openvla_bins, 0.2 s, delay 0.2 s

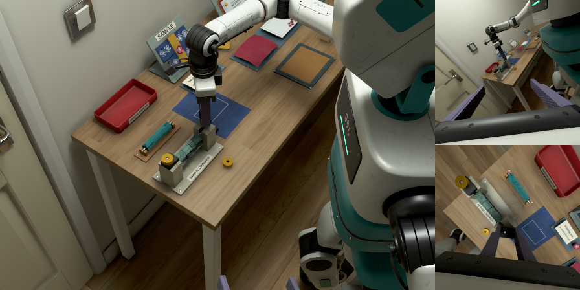R -34 -80 1348, 0 61 79, -13 -78 61, 37. L 75 261 932, -21 -49 85, 95 10 30, 128. Base. Camera 1956, 0 -61 -79

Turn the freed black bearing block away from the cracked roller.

129 129 128 128 157 165 18 128 128 128 128 128 128 255 128 128 128
